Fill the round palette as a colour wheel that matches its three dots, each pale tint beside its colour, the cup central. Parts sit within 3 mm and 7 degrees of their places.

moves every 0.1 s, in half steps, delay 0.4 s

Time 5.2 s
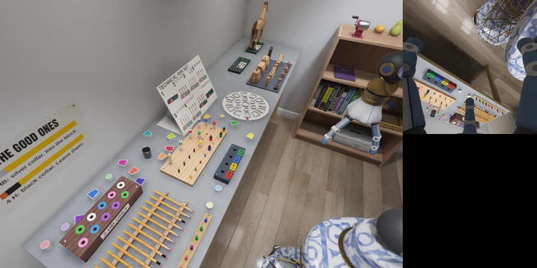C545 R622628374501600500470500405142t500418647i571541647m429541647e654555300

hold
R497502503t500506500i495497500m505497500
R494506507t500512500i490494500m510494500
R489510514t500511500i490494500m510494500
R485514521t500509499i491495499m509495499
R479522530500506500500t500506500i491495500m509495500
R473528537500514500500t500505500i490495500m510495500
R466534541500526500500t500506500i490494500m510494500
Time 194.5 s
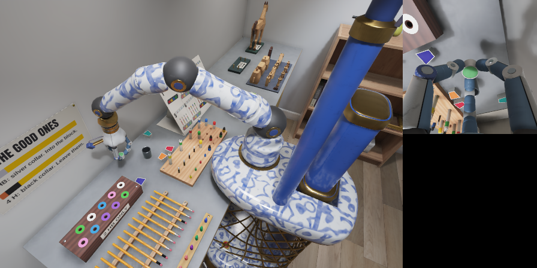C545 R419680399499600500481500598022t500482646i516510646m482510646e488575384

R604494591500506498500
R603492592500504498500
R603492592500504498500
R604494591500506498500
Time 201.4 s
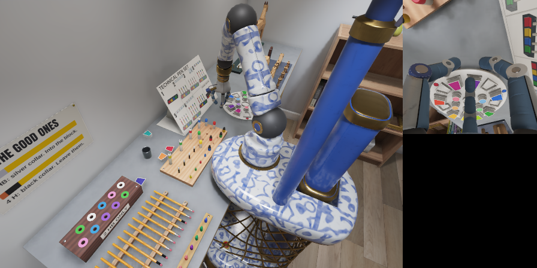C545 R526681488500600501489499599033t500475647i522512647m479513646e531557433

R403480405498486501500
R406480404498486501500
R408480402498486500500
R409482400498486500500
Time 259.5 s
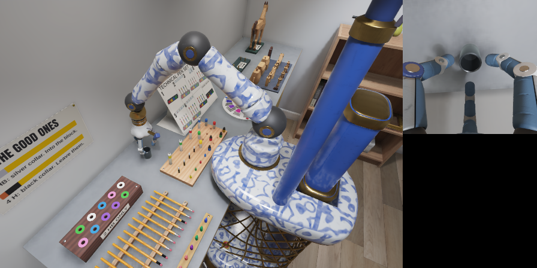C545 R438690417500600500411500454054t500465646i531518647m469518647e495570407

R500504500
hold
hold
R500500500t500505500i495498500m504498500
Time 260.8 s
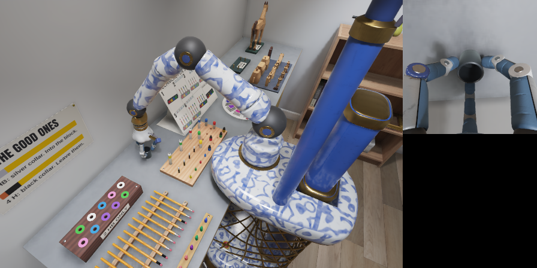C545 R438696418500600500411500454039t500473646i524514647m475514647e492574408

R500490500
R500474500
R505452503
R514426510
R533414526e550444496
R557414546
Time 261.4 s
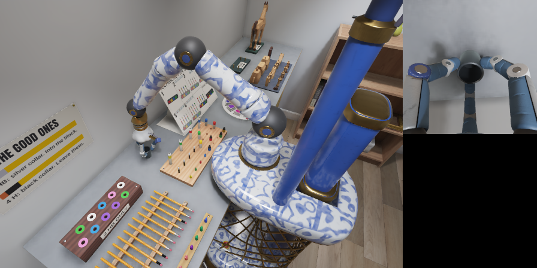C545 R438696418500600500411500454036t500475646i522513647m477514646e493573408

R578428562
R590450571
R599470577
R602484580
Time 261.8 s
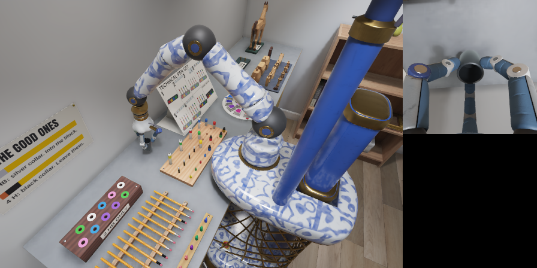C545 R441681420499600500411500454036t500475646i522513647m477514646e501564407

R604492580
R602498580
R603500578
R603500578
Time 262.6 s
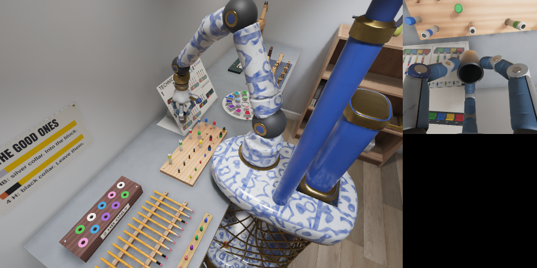C545 R483669453499600499411499454036t500475646i522513647m477514646e529549416

R603502578
R603502576
R605502578
R605502578
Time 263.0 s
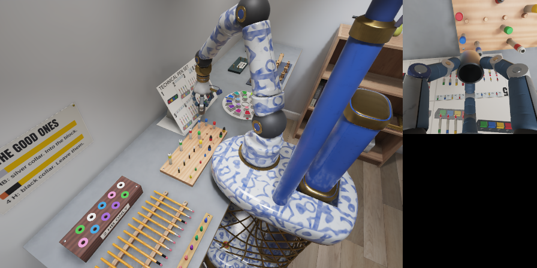C545 R506669470499600499411499454036t500475646i522513647m477514646e538548422

R603502578
R601502577
R603508576
R601516576
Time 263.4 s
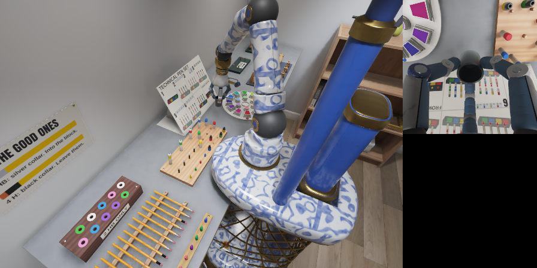C545 R529669487499600499411499454036t500475646i522513647m477514646e547551430

R594530572
R580548562
R559562545
R535566527
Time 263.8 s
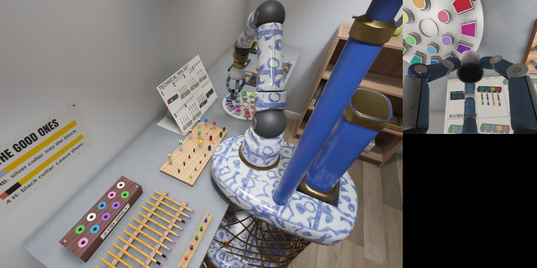C545 R552670504500600499412499453036t500475646i522513647m477514646e556557440

R514558511
R503542505
R498524501
R498510500m507495497
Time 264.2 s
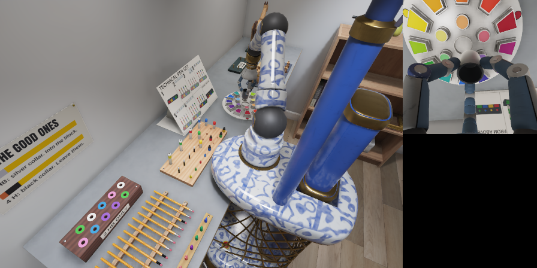C545 R569680517500600499411499453036t500475646i522513647m477514646e565570452

hold
hold
R500502498
R500508498
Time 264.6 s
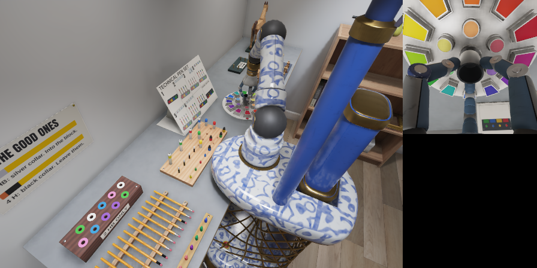C545 R571690519500600499411500453036t500475646i522513647m477514646e566576456

R500514498
R498516500
R498514500
R500508500
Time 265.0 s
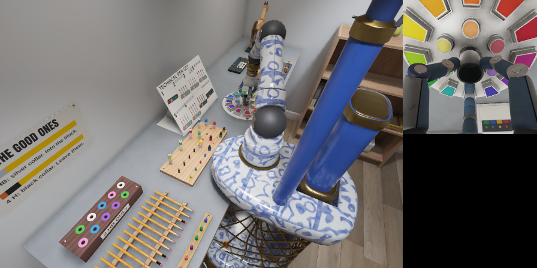C545 R571690519500600500411500453036t500475646i522513646m476513646e566576456

R500504500
hold
hold
Rt500503499i496498499m504498499
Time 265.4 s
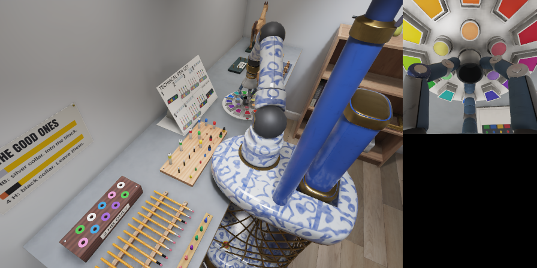C545 R571694519500600500411500454036t500475646i522513646m476513646e566578457

Rt500501500i499500500m500500501
Rt500499500i501501500m499500500
Rt500498500i501501500m499501500
Rt500498500i502501500m498501500
Rt500497500i502501500m498502500
Rt500494500i506503500m495503500
Rt500494500i505503500
Rm497502500
hold
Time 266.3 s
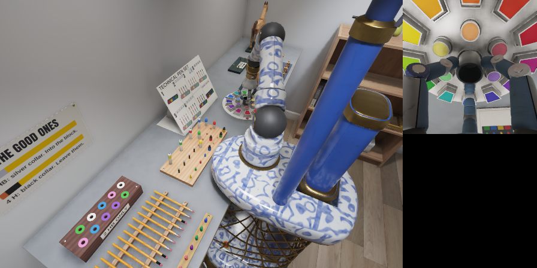C545 R571694519500600500411500453041t500472646i524514647m474514647e566578457

R500494500i501501500
R500482500
R500462500
R500438500
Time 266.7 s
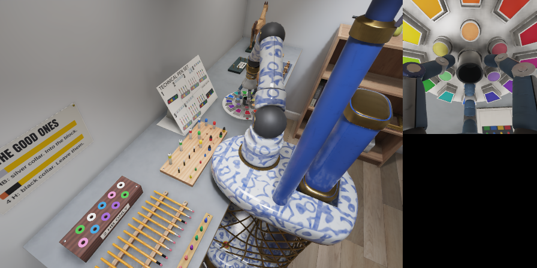C545 R571694519500600500411500453052t500466647i529517647m470517647e566578457

R500418498
R499400496
R500394492
R499402485
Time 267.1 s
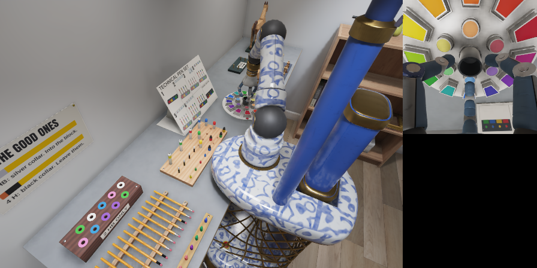C545 R571688519500600500411500454053t500466646i530517647m470517647e566576456

R497426477
R496456464
R495480462
R497492470
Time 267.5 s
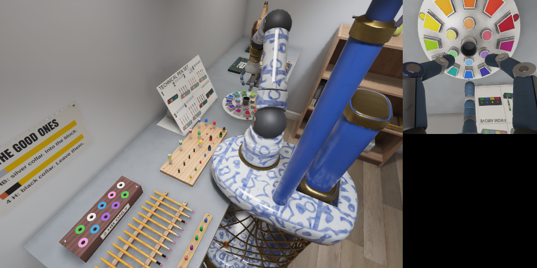C545 R571667518500600500411500454053t500466646i530517647m470517647e565565448

R498498483
R499500494
hold
R500500500
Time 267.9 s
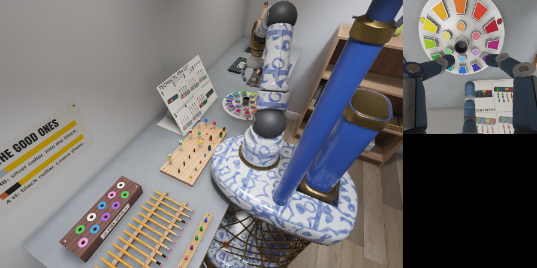C545 R570658510500600500411500454053t500466646i530517647m470517647e565557439

hold
hold
hold
hold
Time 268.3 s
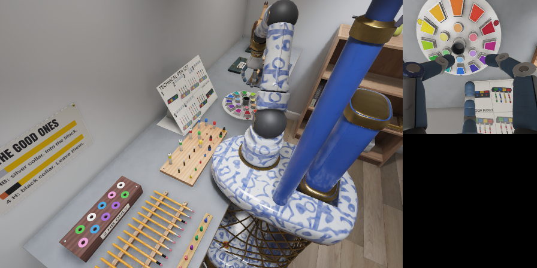C545 R570658509500600500411500454053t500466646i530517647m470517647e564556438

hold
hold
hold
hold
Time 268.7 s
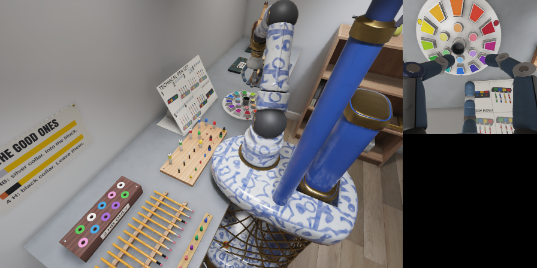C545 R570658509500600500411500454053t500466646i530517647m470517647e564556438

hold
hold
hold
hold
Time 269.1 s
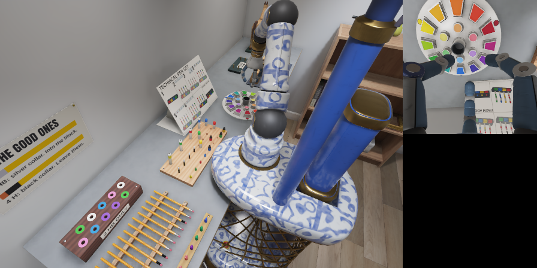C545 R570658509500600500411500454053t500466646i530517647m470517647e564556438

done
